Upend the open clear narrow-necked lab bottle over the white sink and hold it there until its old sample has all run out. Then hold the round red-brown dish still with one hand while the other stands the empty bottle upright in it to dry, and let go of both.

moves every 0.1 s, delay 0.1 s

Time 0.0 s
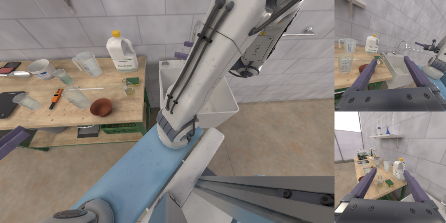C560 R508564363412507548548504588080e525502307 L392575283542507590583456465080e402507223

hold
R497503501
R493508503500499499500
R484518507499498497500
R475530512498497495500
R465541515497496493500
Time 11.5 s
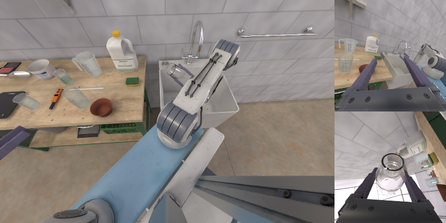C560 R507619398426466558444579475069e551567357 L392575283542507590583456465080e402507223

R500500500552524461500
R500500500552524460500
R500499500552524460500
R500499500551524460500
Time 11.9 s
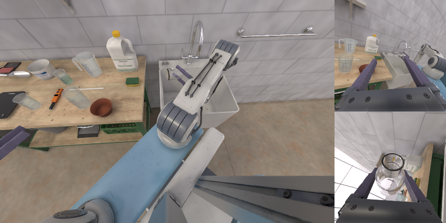C560 R507619398426466558484593534069e551567357 L392575283542507590583456465080e402507223

R500499500550523461500
R496499499547520464500
R479498496535510470500
R458496493522500477500 L500500500500500500460
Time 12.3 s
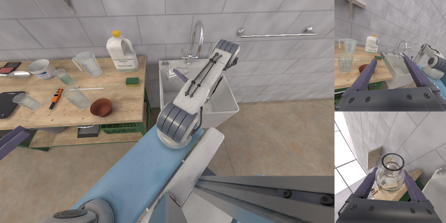C560 R506619398426466558531559574069e551567357 L392575283542507590583456465080e402507223

R440495489511492481500 L498503502499500500460
R430494486506487483500 L496508506498500501470
R427494483504485483500 L491516512496500502500
R425495480504484483500 L487524519495499503500
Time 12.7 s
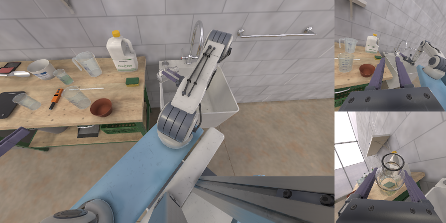C560 R488617395415476548536541584069e542561361 L391576284542508590583456465030e402508224

R426495478504484482500 L483533525493499504500
R426496477504484482500 L480539530491498505500
R427496475504485482500 L478543533490498506500
R428497474505485483500 L478544534490498506500
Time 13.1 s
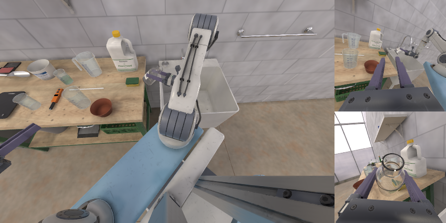C560 R465616389405492531528531591069e526549364 L386587291541517590585458469030e396511228

R429497472505485483500 L478545535490498506500
R430498470505485483500 L478545535490498506500
R431498469505485483500 L479545535490498506500
R431499467506486483500 L479545535490497507500
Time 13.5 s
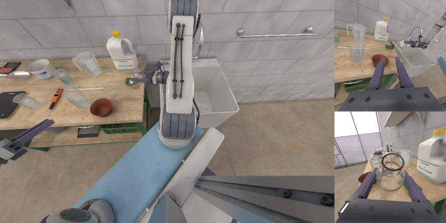C560 R442615380402509516517521596069e507538362 L379601303538529588588460475030e390517236

R433500465506486483500 L481545535490497507500
R434501464507486483500 L482544536490497507500
R435502462507487484500 L485543538490498506500
R436503461507487484500 L488542540490498506500
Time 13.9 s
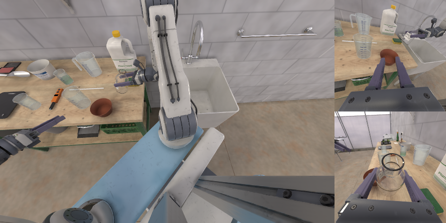C560 R421616370404527502505513599069e488528354 L373615314533541585591464481030e385524244

R438505460507488484500 L492540543490498506500
R439508459507489484500 L497537544491498506500
R442512460507490485500 L502532543492498505500
R447514461507491487500 L506525539493498504500
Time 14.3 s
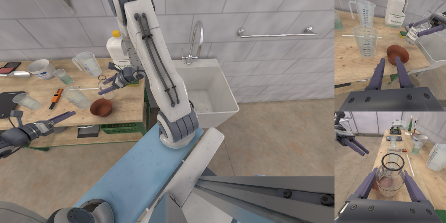C560 R401618357410544492494505600069e473522342 L371627327529551581594468486030e384531255

R459514468505493489500 L508518531495498503500
R471511477504495492500 L507511522497499503500
R484507487 L505506513
hold
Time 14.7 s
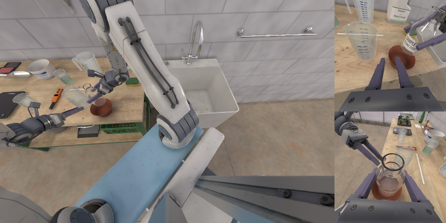C560 R388622348416554489487501599069e463521333 L373633336526556578595470489030e386534263

R497501497
hold
hold
hold
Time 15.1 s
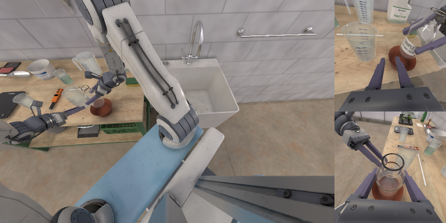C560 R386623347418555488486500599069e461521332 L373634338526557578595471489030e387535264

hold
L501505503
L503511509
L506523519
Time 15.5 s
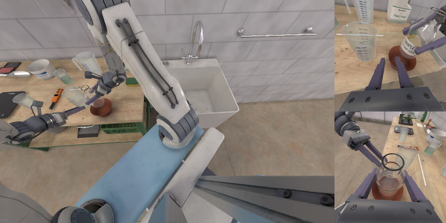C560 R386623347418555488486500599069e461521332 L373634338526557578595471489030e387535265

L509531527
L510534530
L510530529
L508524524
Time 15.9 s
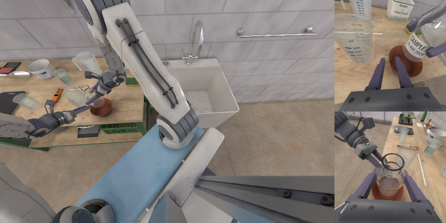C560 R386623347418555488486500599069e461521332 L376643346526557578595471489030e386542271

L507517518
L504511511
hold
hold
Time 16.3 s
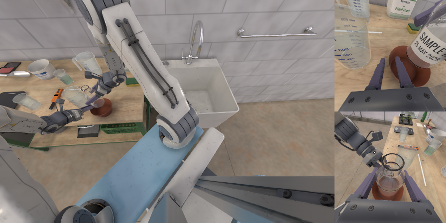C560 R386623347418555488486500599069e461521332 L378649352526557578595471489030e387549276

hold
hold
L500500500500500500470
hold
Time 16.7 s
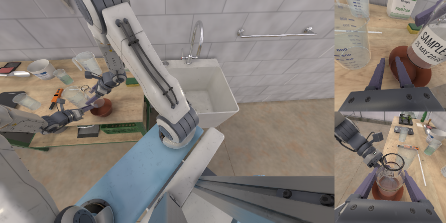C560 R386623347418555488486500599069e461521332 L378649352526557578595471489030e387549276

hold
hold
hold
hold
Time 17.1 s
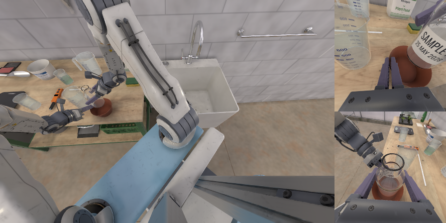C560 R386623347418555488486500599069e461521332 L378649352526557578595471489005e387549276

R500505500
R500512500
R499524499
R499533499
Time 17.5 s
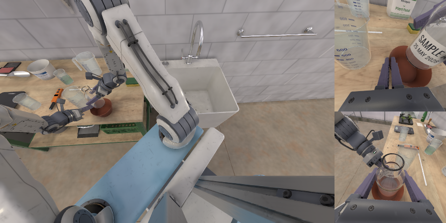C560 R386624347418555488486500599069e461522333 L378649352526557578595471489005e387549276

R500537499
R500536500
R501530500
R501524500
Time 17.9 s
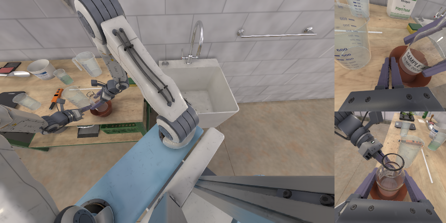C560 R386636346417555488486500599069e456530337 L378649352526557578595471489005e387549276

R501518500500500499500
R500514500
R500509500
hold
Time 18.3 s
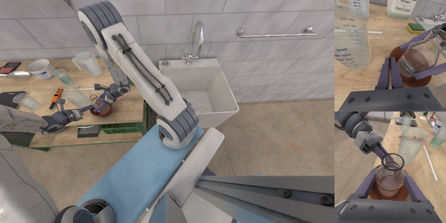C560 R386642346418556488486500599069e453536340 L378649352526557578595471489005e387549276

hold
R501502500500500500500
hold
hold
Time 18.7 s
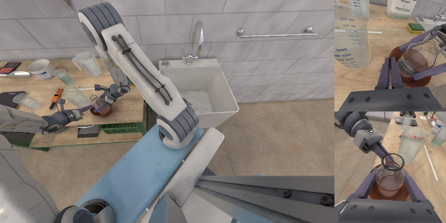C560 R386643347418556488486500599069e452536340 L378649352526557578595472489005e387549276

R500502500500500500511
hold
R501500500 L500499500500500499511
R506498500
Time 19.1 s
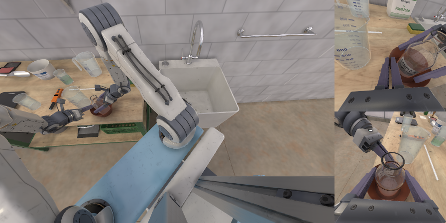C560 R386643347418556488486500599080e452537340 L378649352526557578595472489005e387549276

R513495502
R524491504 L499495496
R535486505 L496489490
R546477506 L492477479
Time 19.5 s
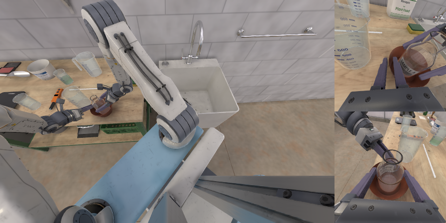C560 R391642347418556488486500599080e454535341 L378649352526557578595471489016e387549276

R553468507 L488466469
R556463508 L484456461
R553462507 L482449457500500500540
R543468505 L481447456499500500540
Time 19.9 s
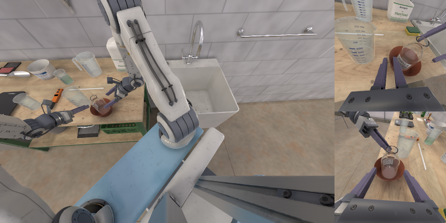C560 R404634349418556489486500599080e467527343 L374640344526556578595471489016e386541269

R531476503 L482448458499500500536
R518486502 L485458465
L489469474
L494482485
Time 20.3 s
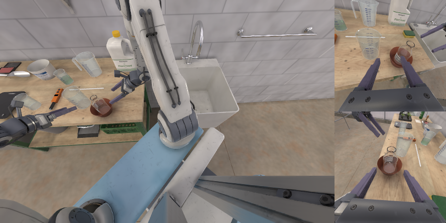C560 R416625351418556488486500599080e477519340 L368623330526557578595471490059e388528257

R501500500
hold
hold
hold
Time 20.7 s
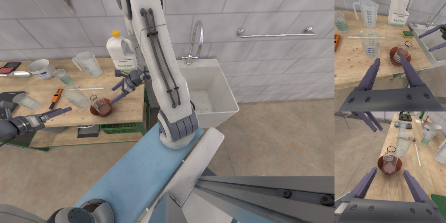C560 R417624351418556488486500599080e478518340 L367619327526557578595471490059e389525254

hold
hold
hold
hold
